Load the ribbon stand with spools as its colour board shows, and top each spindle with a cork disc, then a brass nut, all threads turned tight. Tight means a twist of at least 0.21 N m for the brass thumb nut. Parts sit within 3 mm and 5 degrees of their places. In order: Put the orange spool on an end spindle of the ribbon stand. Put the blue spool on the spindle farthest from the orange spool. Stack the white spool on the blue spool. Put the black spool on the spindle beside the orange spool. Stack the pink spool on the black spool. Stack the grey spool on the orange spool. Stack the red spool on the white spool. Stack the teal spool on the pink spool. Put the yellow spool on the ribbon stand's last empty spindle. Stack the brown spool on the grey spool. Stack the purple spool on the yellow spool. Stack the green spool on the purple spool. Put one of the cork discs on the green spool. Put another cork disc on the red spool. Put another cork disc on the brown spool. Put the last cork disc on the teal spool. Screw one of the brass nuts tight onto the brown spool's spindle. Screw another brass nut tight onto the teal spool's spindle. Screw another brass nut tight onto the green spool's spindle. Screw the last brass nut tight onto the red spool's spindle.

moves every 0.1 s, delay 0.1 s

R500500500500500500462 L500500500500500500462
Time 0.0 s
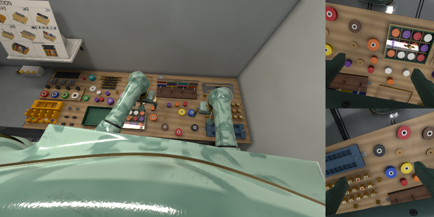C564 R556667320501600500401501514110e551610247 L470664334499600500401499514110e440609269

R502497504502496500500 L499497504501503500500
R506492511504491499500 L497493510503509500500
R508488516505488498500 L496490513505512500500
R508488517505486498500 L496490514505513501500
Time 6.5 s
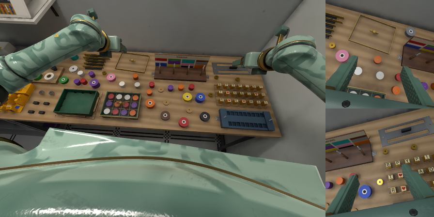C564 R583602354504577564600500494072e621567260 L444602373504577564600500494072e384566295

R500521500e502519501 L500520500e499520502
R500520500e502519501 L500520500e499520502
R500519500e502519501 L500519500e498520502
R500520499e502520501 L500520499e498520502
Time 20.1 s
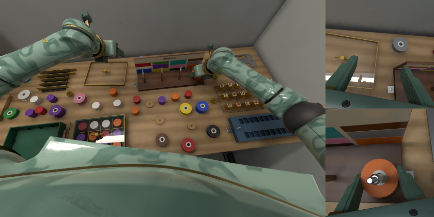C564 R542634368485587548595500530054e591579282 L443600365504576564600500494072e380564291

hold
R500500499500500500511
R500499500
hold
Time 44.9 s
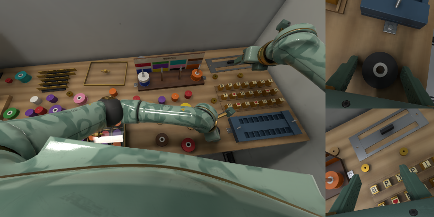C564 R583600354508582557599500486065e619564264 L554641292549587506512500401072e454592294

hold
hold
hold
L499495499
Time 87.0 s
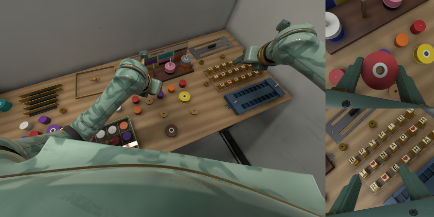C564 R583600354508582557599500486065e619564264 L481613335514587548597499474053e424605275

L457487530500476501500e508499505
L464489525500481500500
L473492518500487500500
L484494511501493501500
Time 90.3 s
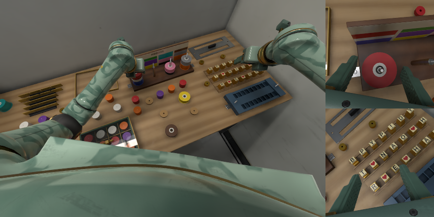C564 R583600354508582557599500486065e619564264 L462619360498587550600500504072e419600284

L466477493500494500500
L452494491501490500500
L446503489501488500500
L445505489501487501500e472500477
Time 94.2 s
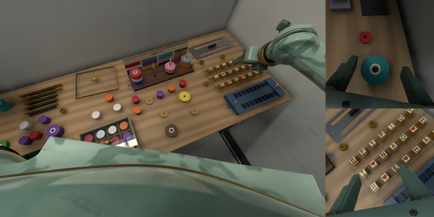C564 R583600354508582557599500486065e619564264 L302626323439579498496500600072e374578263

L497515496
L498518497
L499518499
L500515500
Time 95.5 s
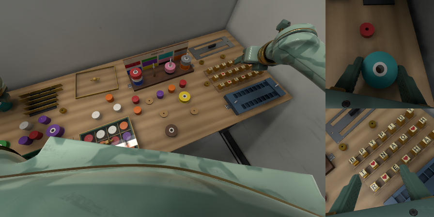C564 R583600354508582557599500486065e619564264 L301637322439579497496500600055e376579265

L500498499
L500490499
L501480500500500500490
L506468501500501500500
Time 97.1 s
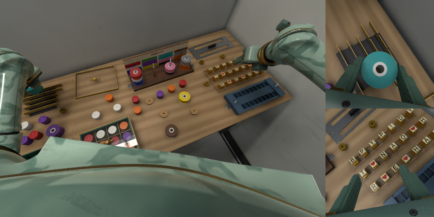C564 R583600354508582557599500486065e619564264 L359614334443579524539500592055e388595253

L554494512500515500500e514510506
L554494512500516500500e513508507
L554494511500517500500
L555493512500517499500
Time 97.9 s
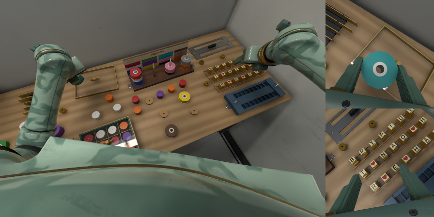C564 R583600354508582557599500486065e619564264 L406609344461579548577500563055e400601262

L554493511500517500500
L554493510500516499500
L554493509500516499500e524504518
L554493510500516500500
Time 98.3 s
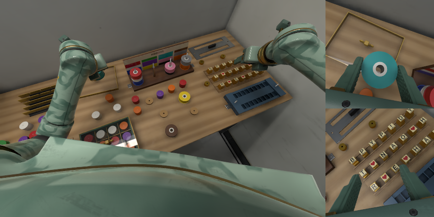C564 R583600354508582557599500486065e619564264 L430606348474579555590501543055e410603270

L554494510500515500500
L554494509500515499500
L554493509501515499500
L554493509501514499500
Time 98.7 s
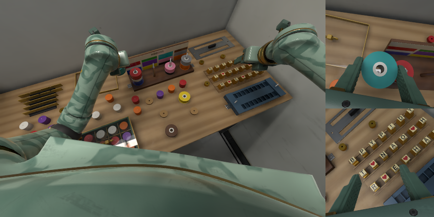C564 R583600354508582557599500486065e619564264 L451604352485579559597501524055e418603277

L554493509500514500500
L553493509500513500500
L553493508500512499500
L553493508500511499500
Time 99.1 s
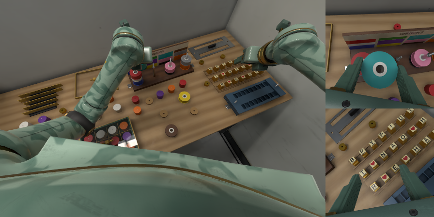C564 R583600354508582557599500486065e619564264 L477600357498579561600501502055e431599289

L552494509500510499500
L551499509500509499500
L547505508500508500500
L531512505
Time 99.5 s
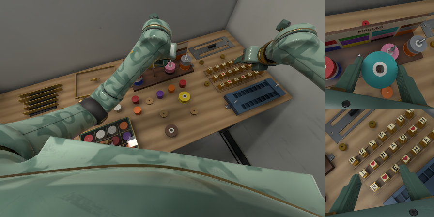C564 R583600354508582557599500486065e619564264 L497600360506579561599501490055e440594295

L514516502501502499500
L503512500
L499504500500500499500
hold
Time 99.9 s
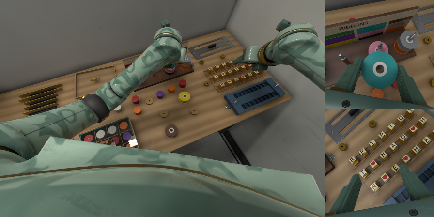C564 R583600354508582557599500486065e619564264 L503605362508579561599500486055e442593297

L500500500
L500500502
L502501512
L503502524
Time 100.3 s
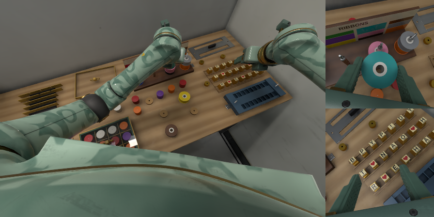C564 R583600354508582557599500486065e619564264 L504605364508579561599500487055e442591298

L504502528
L503502525
L503501521
L502502518
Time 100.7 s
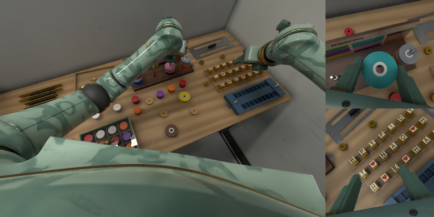C564 R583600354508582557599500486065e619564264 L505607375508579561599500487055e444586304

L501508510
L501514503
L500520499
L499523499
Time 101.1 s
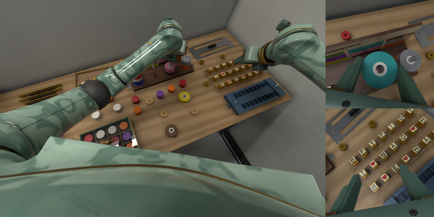C564 R583600354508582557599500486065e619564264 L506613378508579561599500486055e444585304

L499525500
L499524500
L500518499
L500510499
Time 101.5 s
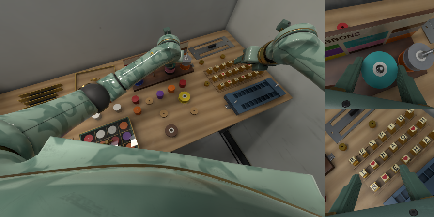C564 R583600354508582557599500486065e619564264 L506623378508579561599500486055e443587302

hold
L499501500
hold
hold
R500499500500500500507 L500501500500499500510
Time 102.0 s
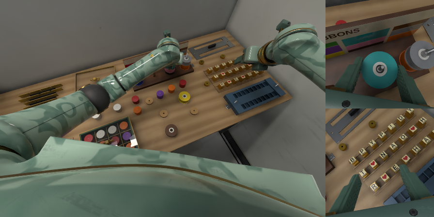C564 R583600354508582557599500486065e619564264 L506623378509579561599500486055e443587302

L500500500
hold
hold
R495501498 L500494499
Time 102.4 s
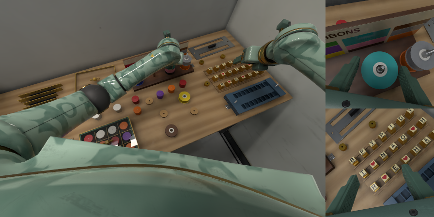C564 R583600354508582557599500486072e619564264 L506624378508579561599500487065e443587302

R487506496500499500500 L500487499
R475512492499497501500 L496476500
R463516488499495501500 L492464499
R455519486498493500500 L481464498499500501500e491498502
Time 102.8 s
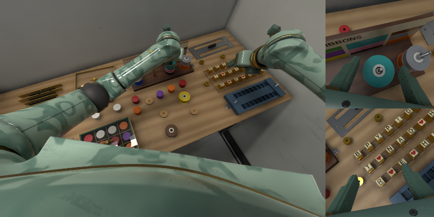C564 R572605351505582556600501490072e616567266 L504614377508579561599500487065e442586303

R452521485498491500500 L465475498e478503498
R451522485498490500500 L453486499499500500500e467505495
R451521485498490500500 L449491498498500500500
R452521485497491500500 L449493497
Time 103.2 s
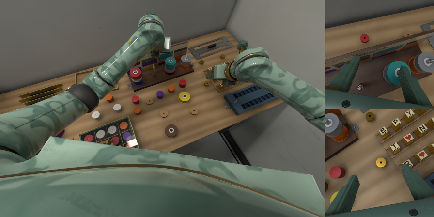C564 R554613346499584554600500503072e611573269 L489606377508579560599500487065e434587302

R452522484497491500500 L449494498499500501500
R452522484498491500500 L449494498498500501500
R453521485499492500500 L449493498498500500500
R460517487499494500500 L449494497498500500500e464496488
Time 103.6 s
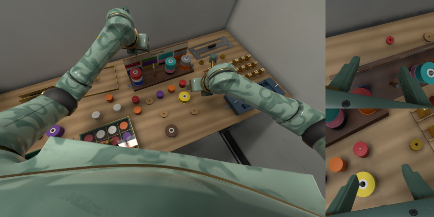C564 R531624339491586550598500517072e597582274 L464603376508581558599500487065e413587298

R471513490499496500500 L451493497e466495487
R483507494 L459494498e471494489
R493502498 L471496499499500500500
L483498499
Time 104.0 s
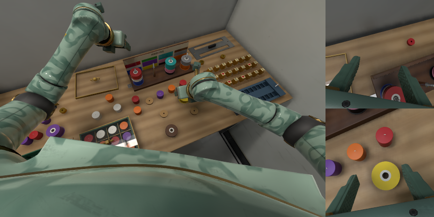C564 R522628336490587549598500521072e592586276 L447600375508582557599500486065e400584293

R501500500 L493498499
hold
L500500500
hold
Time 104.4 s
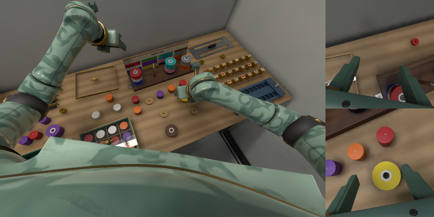C564 R522628336490586549598500521072e591586276 L445600375508582557599500486065e399584293

R502502501
R506507503
R506513502
R503518501
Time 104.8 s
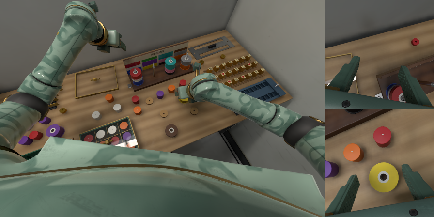C564 R524631337490587549598500521072e592586275 L445600375508582557599500486065e399584293

R501518500
R500512499
R500509499
R500509499
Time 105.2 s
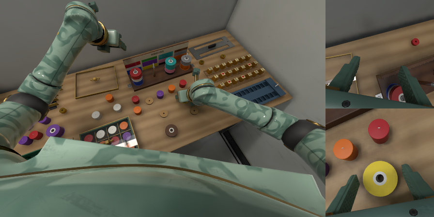C564 R524638337490587549598500521072e592587273 L445600375508582557599500486065e399584293

R500507500
R500503500
hold
hold
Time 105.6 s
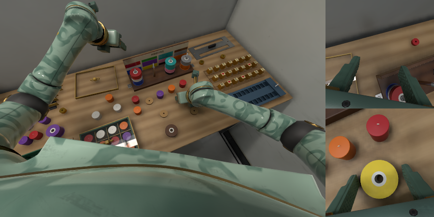C564 R524640337490587549598500521072e591588273 L445600375508582557599500486065e399584293

hold
R500499500500499500478
hold
R500500499500500500500
hold
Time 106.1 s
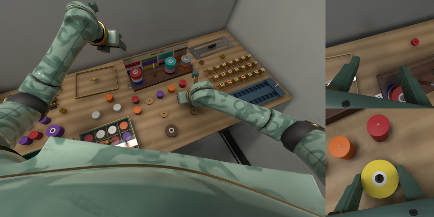C564 R524640337489587549598500522055e592588273 L445600375508582557599500486065e399584293

R499494499
R500485500500500500492
R497472502
R492460505
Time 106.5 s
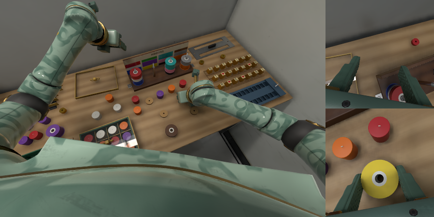C564 R524635337489587549598500521055e592586274 L445600375508582557599500486065e399584293

R481459510500498500500e485490520
R468466518500495500500e473491525
R459474522500494500500e464490528
R456477524500493500500e461488528
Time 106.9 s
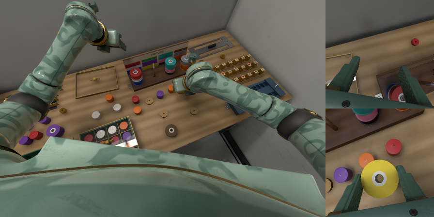C564 R514620343487587548597500526055e582582285 L445600375508582557599500487065e399584293

R456478524500492500500
R457479523501493500500
R462481520501495500500
R472486514501496501500
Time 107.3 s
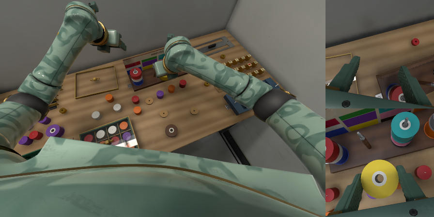C564 R495611353483587546593500536055e565575295 L445600375508582557599500487065e399584293

R484491509
R494496504
R499499500500500500500
hold
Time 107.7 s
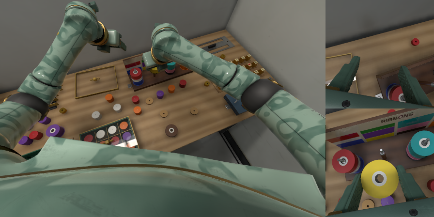C564 R489607357481587546593500538055e561573296 L445600375508582557599500486065e399584293

hold
R498501511
R496502521
R495502523
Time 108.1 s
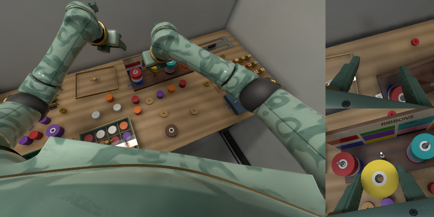C564 R488608361481587546593500538055e558571297 L445600375508582557599500487065e399584293

R495501521
R496500518
R497502515
R498507509
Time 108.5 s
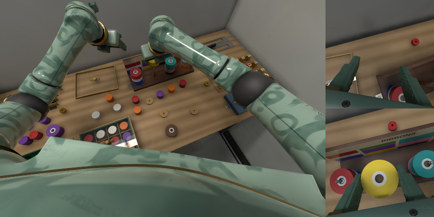C564 R486609369481587546592500538055e552568299 L445600375508582557599500487065e399584293

R500514502
R500523499
R500529499
R500531499
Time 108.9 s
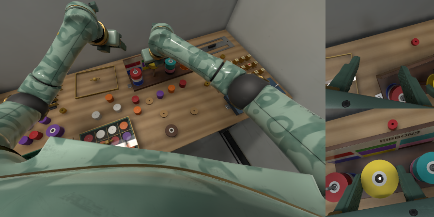C564 R486619370481587546592500538055e550571297 L445600375508582557599500486065e399584293

R500532499
R500532499
R500529499
R500521499
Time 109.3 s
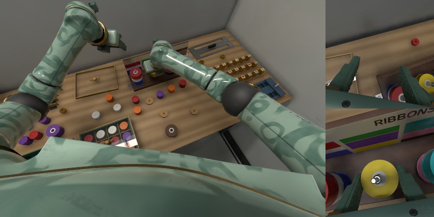C564 R486631370481587546592500538055e548574295 L445600375508582557599500486065e399584293

R501511500
R500504499
R500501499
hold
hold
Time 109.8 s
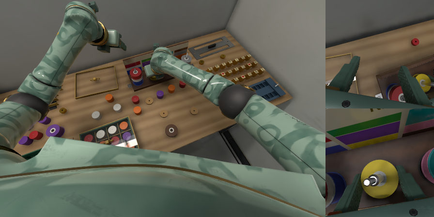C564 R486636370481587546592500538055e546576294 L445600375508582557599500486065e399584293

R500500500500500500517
hold
hold
hold
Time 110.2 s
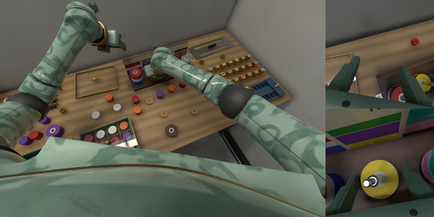C564 R486636370481587546592500538072e546576294 L445600375508582557599500486065e399584293

R500494499
R500487499
R502481493499500500500
R506477481498500499500
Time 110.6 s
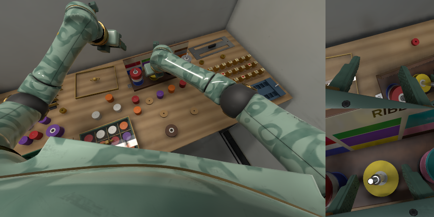C564 R486632369481587546592500538072e547575294 L445600375508582557599500486065e399584293

R510481468496499498500
R513492457493497497500
R515500451491496496500
R515503449490496495500
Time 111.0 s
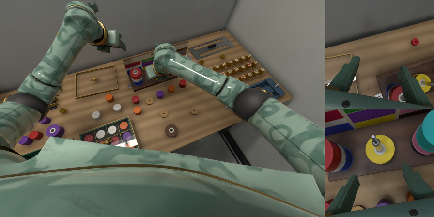C564 R491626352483591538591500541072e561579292 L445600375508582557599500486065e399584293

R515503448489496495500
R515502448489496494500
R516503448488496494500
R516503448488496494500
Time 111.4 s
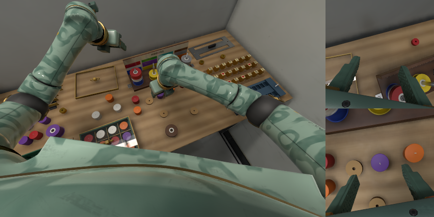C564 R497628330488597522589500546072e569582289 L445600375508582557599500486065e399584293

R516502448488496494500
R516502448489496494500e513501496
R515502449490496494500e512500496
R515501450491497494500e511499497
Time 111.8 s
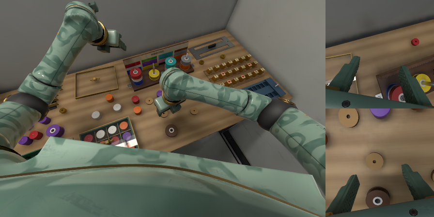C564 R504629308495600507586500552072e576582287 L445600375508582557599500486065e399584293

R513501458493498496500
R509501470495499497500
R506500482497499498500
R503500492
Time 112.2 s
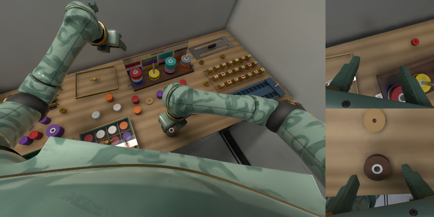C564 R508629294500600500585500553072e579582286 L445600375508582557599500486065e399584293

hold
hold
hold
R497507499
R494515498
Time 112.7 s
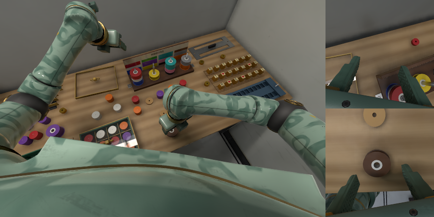C564 R508629294500600500584500554072e579582286 L445600375508582557599500486065e399584293

R496520498
R499522499
R500518500
R500512500
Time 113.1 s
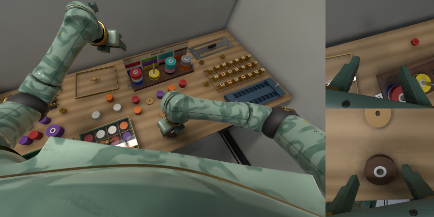C564 R507638294500600500584500554072e577588281 L445600375508582557599500486065e399584293

hold
R500501499
hold
hold
